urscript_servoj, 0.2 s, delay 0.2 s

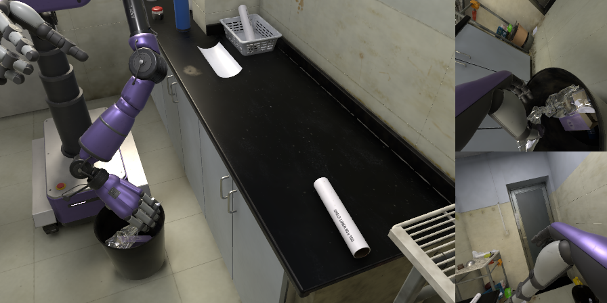R joints 94 21 -86 112 8 -78 137, 872 95 1187, 62 63 -46, 78 -47 42, 168, tips 26 -19 216, 37 182 218, 7 183 219, -22 184 213, -49 181 180. L joints 55 4 -116 61 31 -83 111, 624 184 294, -18 35 -92, -88 -47 0, 95, tips 26 -21 218, 36 -143 219, 7 -142 219, -22 -144 213, -48 -147 191. Torso joints 387. Camera 1744 172 1578, -71 27 -65, 36 93 -1
servoj([1.6427, 0.3651, -1.5035, 1.9477, 0.1392, -1.3680, 2.3875]) # right
rq_move(0) # right
set_thumb([0.026, -0.019, 0.216]) # right
set_index([0.037, 0.182, 0.218]) # right
set_middle([0.007, 0.183, 0.219]) # right
set_ring([-0.022, 0.184, 0.213]) # right
set_little([-0.049, 0.181, 0.180]) # right
servoj([0.9683, 0.0741, -2.0323, 1.0721, 0.5328, -1.4550, 1.9337]) # left
rq_move(111) # left
set_thumb([0.026, -0.021, 0.218]) # left
set_index([0.036, -0.143, 0.219]) # left
set_middle([0.007, -0.142, 0.219]) # left
set_ring([-0.022, -0.144, 0.213]) # left
set_little([-0.048, -0.147, 0.191]) # left
set_torso([0.387])

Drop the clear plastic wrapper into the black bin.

set_thumb([0.026, -0.018, 0.216]) # right
servoj([1.0640, 0.1469, -2.0102, 1.2923, 0.5726, -1.5774, 1.9490]) # left
rq_move(110) # left
set_index([0.037, -0.143, 0.220]) # left
set_middle([0.007, -0.143, 0.219]) # left
